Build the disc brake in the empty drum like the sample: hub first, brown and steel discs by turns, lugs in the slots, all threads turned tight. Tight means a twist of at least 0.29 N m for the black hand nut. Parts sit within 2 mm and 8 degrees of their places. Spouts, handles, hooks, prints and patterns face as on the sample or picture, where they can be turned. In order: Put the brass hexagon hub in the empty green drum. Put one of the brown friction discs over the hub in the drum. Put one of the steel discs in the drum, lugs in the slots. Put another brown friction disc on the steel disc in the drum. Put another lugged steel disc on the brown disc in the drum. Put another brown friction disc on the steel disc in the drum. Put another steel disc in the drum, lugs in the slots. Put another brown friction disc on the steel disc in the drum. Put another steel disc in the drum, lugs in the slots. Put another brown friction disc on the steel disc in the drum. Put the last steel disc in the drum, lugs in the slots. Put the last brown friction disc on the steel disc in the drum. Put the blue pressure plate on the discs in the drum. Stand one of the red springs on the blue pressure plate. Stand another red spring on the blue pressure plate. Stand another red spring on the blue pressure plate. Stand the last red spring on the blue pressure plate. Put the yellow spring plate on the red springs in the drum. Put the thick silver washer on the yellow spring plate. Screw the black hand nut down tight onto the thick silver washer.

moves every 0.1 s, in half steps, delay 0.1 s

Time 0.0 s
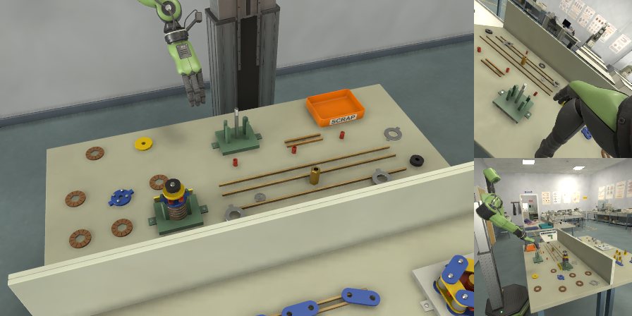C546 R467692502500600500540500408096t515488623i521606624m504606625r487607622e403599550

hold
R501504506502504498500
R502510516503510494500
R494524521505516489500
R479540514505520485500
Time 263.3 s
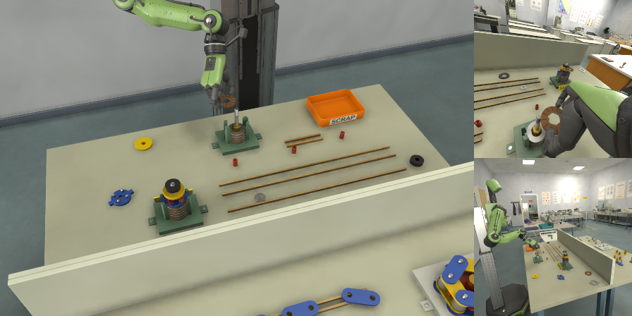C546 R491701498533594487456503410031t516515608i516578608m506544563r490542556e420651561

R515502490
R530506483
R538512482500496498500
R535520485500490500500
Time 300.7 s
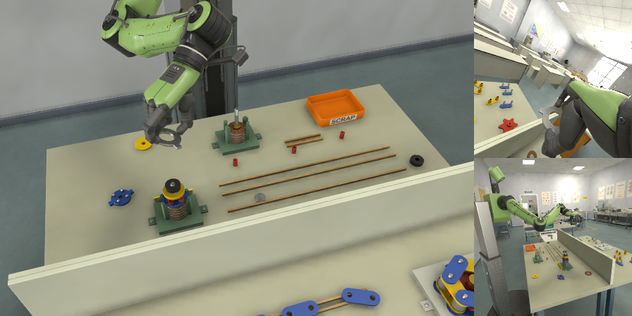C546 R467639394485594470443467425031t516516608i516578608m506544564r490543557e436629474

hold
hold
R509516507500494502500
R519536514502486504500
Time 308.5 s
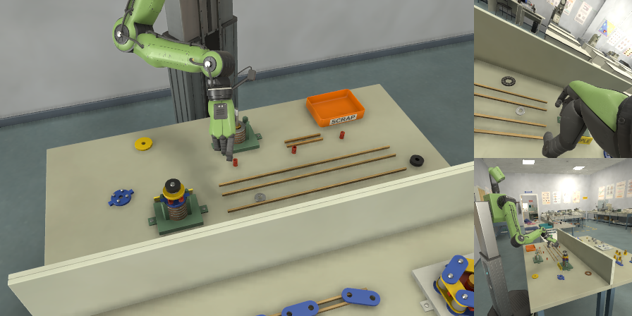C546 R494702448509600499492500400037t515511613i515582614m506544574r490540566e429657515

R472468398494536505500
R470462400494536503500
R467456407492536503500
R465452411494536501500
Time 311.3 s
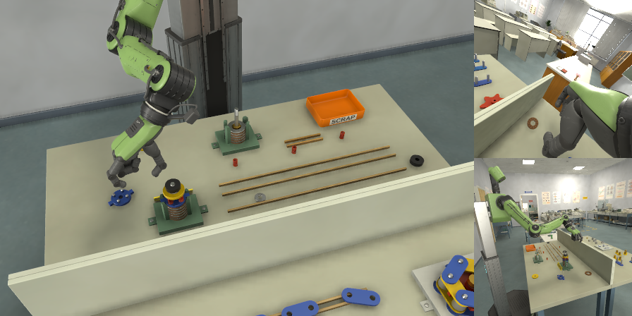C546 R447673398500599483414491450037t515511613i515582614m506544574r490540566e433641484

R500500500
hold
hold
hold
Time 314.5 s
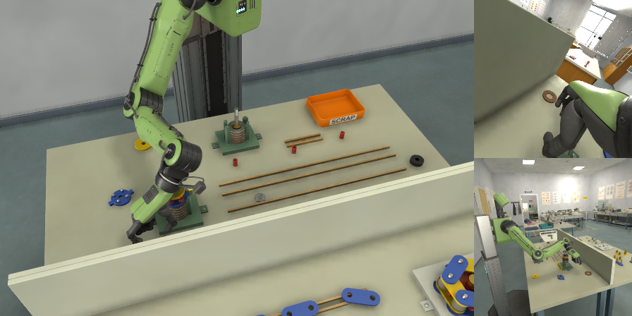C546 R447724398500599483414491450037t515511613i515582614m506544574r490540566e433693484

hold
hold
R489502489500506498500
R476504478498512496500
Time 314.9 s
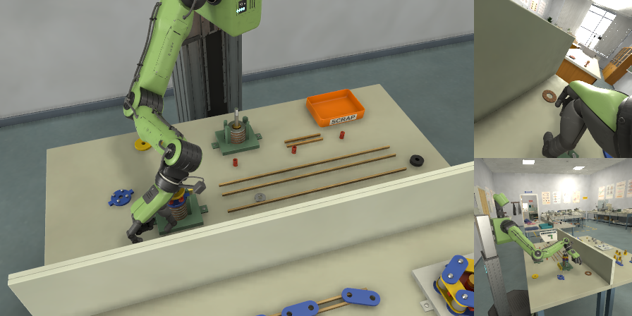C546 R446725398500599483414491450037t515511613i515582614m506544574r490540566e433693484

R460504466495520494500
R450506459493524493500
R442506459491528491500
R438508464491530491500
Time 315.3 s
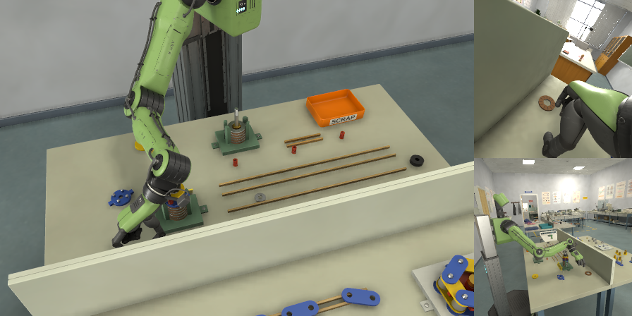C546 R438726391502598480407494463037t515511613i515582614m506544574r490540566e435690480

R441508472491530491500
R448506477493526493500
R460504486493518495500
R473504491496512496500
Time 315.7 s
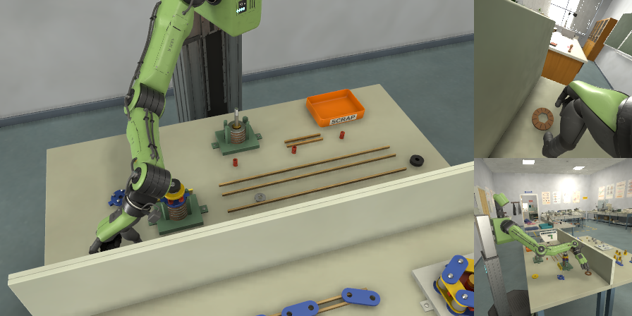C546 R427727385504597475402499482037t515511613i515582614m506544574r490540566e437685476

hold
hold
hold
hold
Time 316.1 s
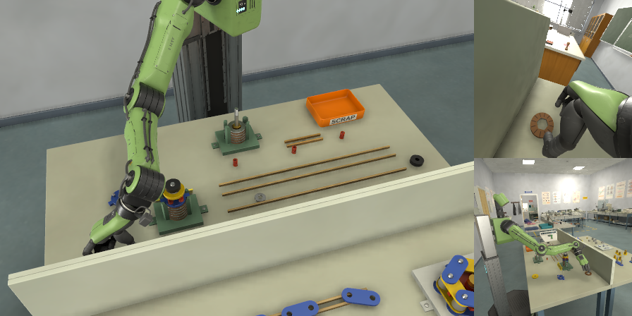C546 R424728384504596473401500486037t515511613i515582614m506544574r490540566e437683475

hold
R501510492500492500500
R504522481500484500500
R506532477502478500500
R504536481500480500500
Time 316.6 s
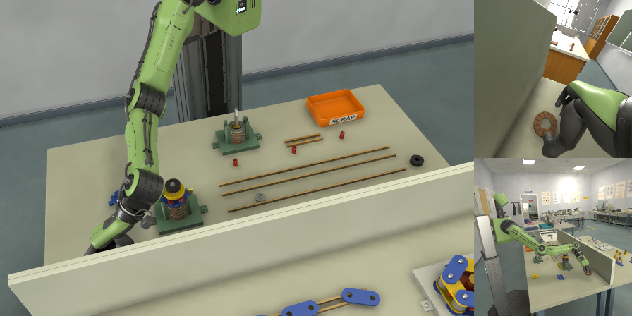C546 R425731382506596474402500479037t515511613i515582614m506544574r490540566e438683474

R503532490500486500500
R502524496498492500500
R502512500
R500506502
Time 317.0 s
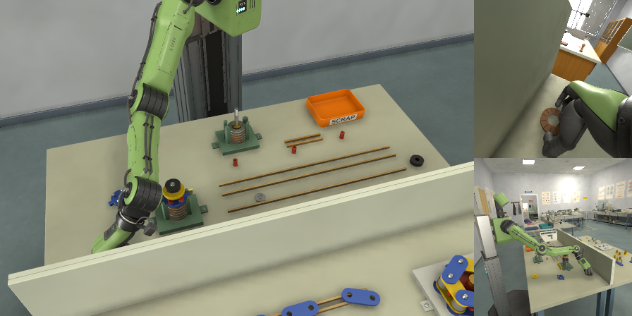C546 R425737380508596474405500470037t515511613i515582614m506544574r490540566e440684474

hold
Rt500499500
Rt500503496i501496494
R500506500t501505494i501495494
R500510500i501496495
R500508500500498500500t501503497i501496499
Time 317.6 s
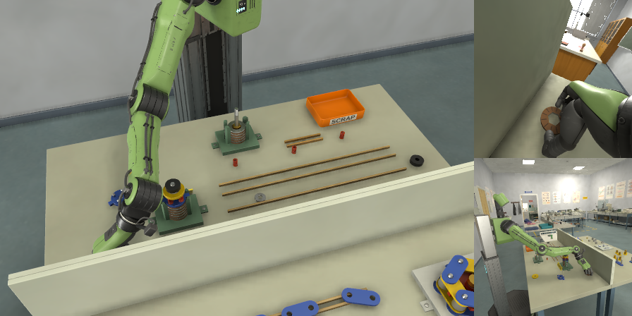C546 R425737380508596474405500470032t515514609i516578609m506544574r490540566e440684474

R500508500t499501500i500499500
Rt499503500i500496500m500500498r500500498
Rt499504500m500500497r500500497
Rm500500497
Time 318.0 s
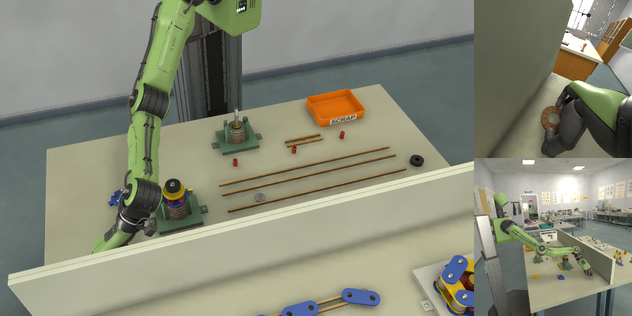C546 R425738380508596474405500469031t516516607i516578608m506544574r490540566e440684474

R500506502t500503500m500500497r500500497
R500498502500502500500m500500497r500500497
R500486502500504500500
R500464500500506500500m500500497r500500497
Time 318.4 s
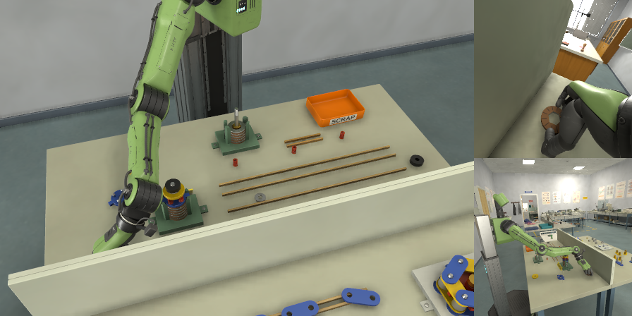C546 R425738380508596474405500469031t516516608i516578608m506544569r490540562e440684474

R504444500500508502500
R516430496496498504500t500504500i501496499m500500497r500501498
R528430495491486509500
R538446498489474513500m500501498r500501498
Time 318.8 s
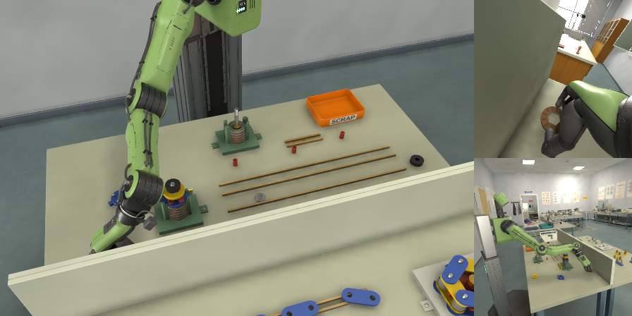C546 R426728379506596473404498472031t516516608i516578608m506544566r490541559e438683474

R547466503489468513500
R553480507489466513500
R557486510489464511500
R560490518489464511500
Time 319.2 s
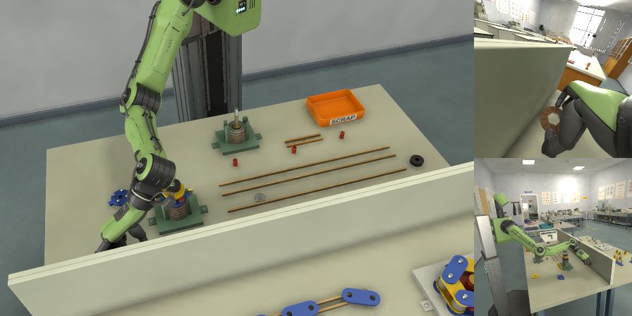C546 R435720380504594466412487453031t516516608i516578608m506545564r490542557e433686479

R563490524491464511500
R567492530491464511500
R570494533491462509500
R570496541491462509500
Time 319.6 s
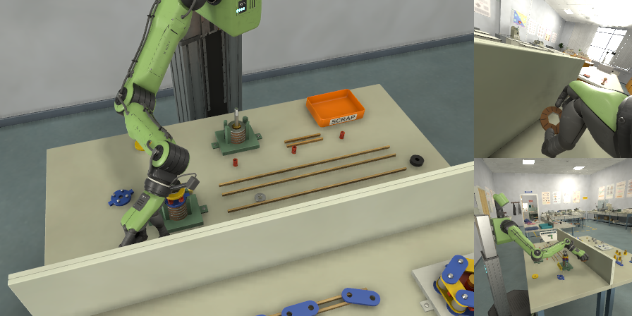C546 R447717384506592461428477434031t516516608i516578608m506545564r490542557e428690485

R571494547493462509500
R574494555493464507500
R574496561492462505500
R573496569494462505500
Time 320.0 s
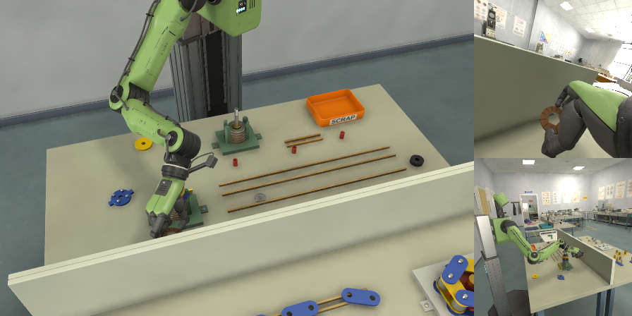C546 R462716393511590458450468419031t516516608i516578608m506545564r490542557e422693491

R572496575494462505500
R572494583494462505500
R569494588494462503500
R563492584496464502500
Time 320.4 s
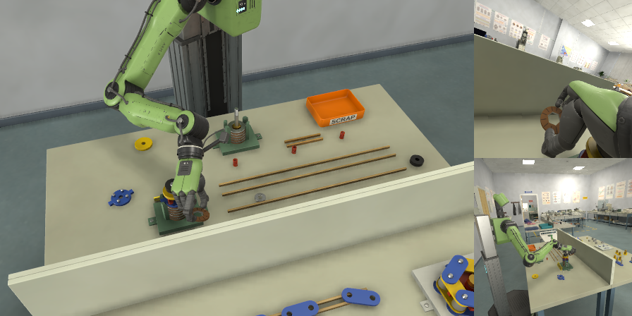C546 R476714408519589458474463411031t516516608i516578608m506545564r490542557e417694498

R554494579496468500500
R540496562498476500500
R527498546498484500500
R514500525
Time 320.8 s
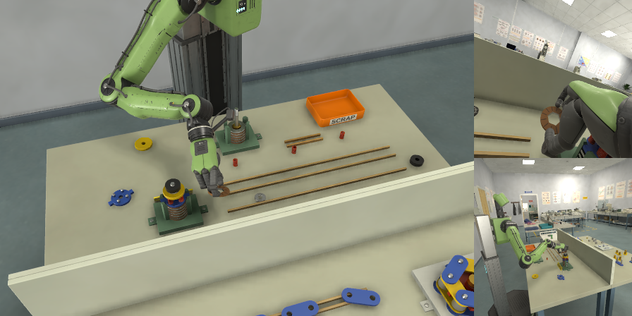C546 R487712424527588460495460409031t516516608i516578608m506545564r490542557e413694503

R505502510
hold
R500500500500500500500
hold
R500496500
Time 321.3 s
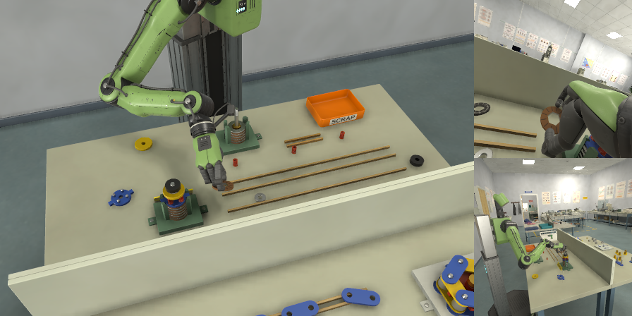C546 R489712427528588461498460409031t516516608i516578608m506545564r490542557e412695505

R500488500e498486500
R500478500e498476500
R500468500e500466500
R500460500e500460500
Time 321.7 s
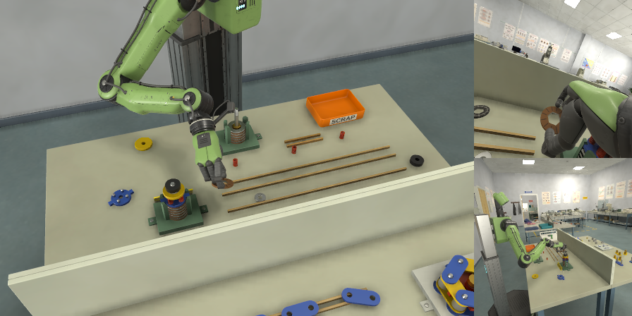C546 R489709427528588461498460409031t516516608i516578608m506545564r490542557e412692505

R500452500e500454500
R502444500e498450498
R502440500e498448496
R500444500e498450496
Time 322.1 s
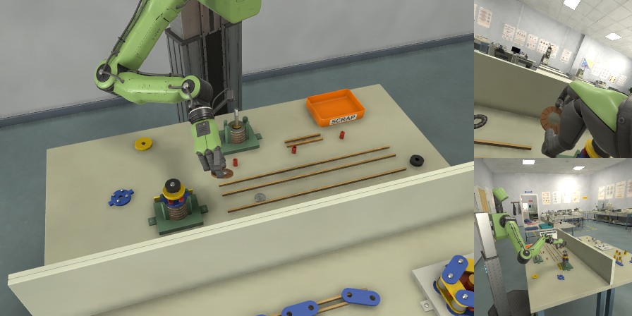C546 R489699427528587460498459409031t516516608i516578608m506545564r490542557e412683504

R500448500e498450498
R500452500e498452500
R500450500e498450498
R500450500e498450498
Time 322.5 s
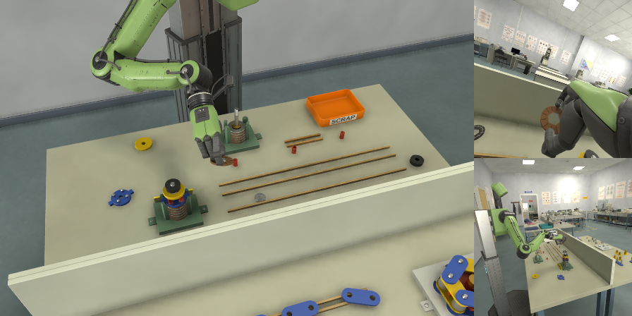C546 R489688427528587460498459409031t516516608i516578608m506545564r490542557e412673504

R500452500e498452498
R500452500e500452500
R500452498e498452500
R500450498e498452498
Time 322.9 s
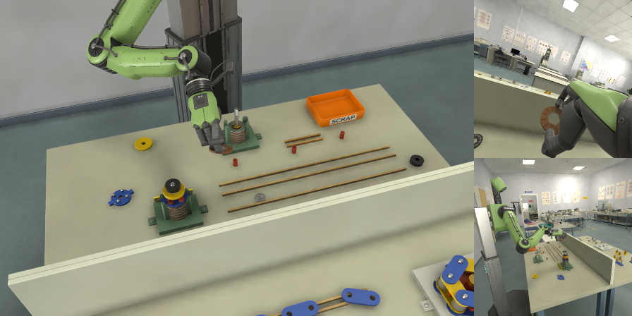C546 R489678427528587460498459409031t516516608i516578608m506545564r490542557e412663504

R500450500e498452498
R500450500e498452500
R500452500e498452500
R500450500e500452498
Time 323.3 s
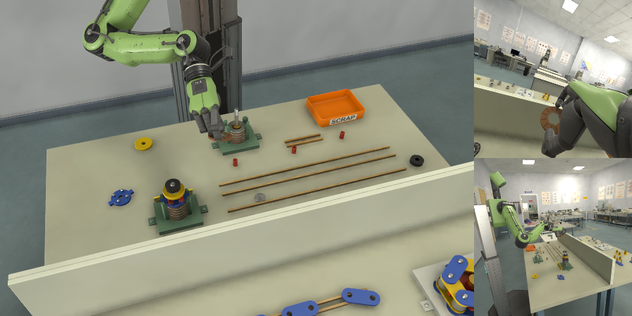C546 R489668427528587460498459409031t516516608i516578608m506545564r490542557e412653504

R500452500e500452500
R500452500e500452500
R500452500e500452500
R502450500e500452500
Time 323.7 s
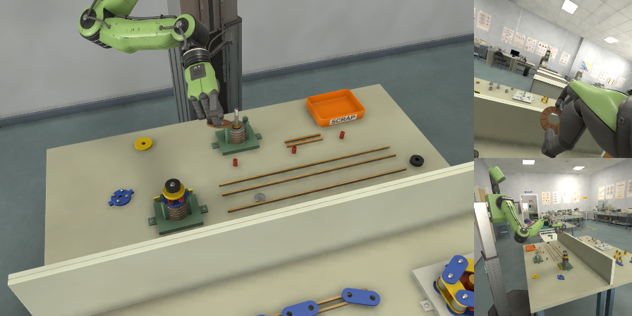C546 R489658427528587460498459409031t516516608i516578608m506545564r490542557e412643504

R502450500e500452498
R500452500e498452500
R500454500e498452500
R500460500e500454502
